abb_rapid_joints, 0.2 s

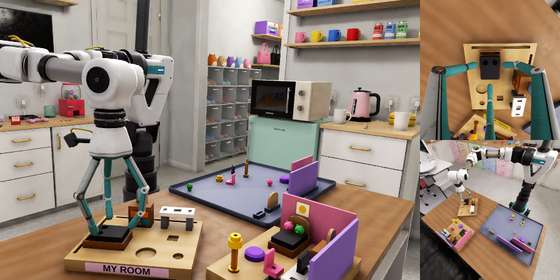R joints 98 70 -97 94 90 -85 -72, 576 -506 71, -1 0 -100, -10 99 0, 67, tips 0 -40 199, 34 20 199, -34 20 199. Torso joints 269. Base. Camera 1124 -841 374, -64 74 -20, 75 66 3
MoveAbsJ [98.2,70.4,-97.1,94.5,89.8,-85.1,-71.7], vmax, fine, tool0;
g_MoveTo 66.8;
Set_thumb [0.0,-40.2,199.2];
Set_index [34.5,20.0,199.2];
Set_middle [-34.2,19.7,198.9];
Set_torso [269.2];
Set_base [0.0,0.0,0.0];

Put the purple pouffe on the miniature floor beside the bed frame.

MoveAbsJ [101.1,70.0,-94.9,96.4,91.3,-90.0,-69.9], vmax, fine, tool0;
g_MoveTo 68.0;
Set_thumb [0.0,-40.5,199.2];
Set_index [34.8,20.1,199.2];
Set_middle [-35.0,20.6,198.9];
Set_base [0.0,-0.2,0.0];
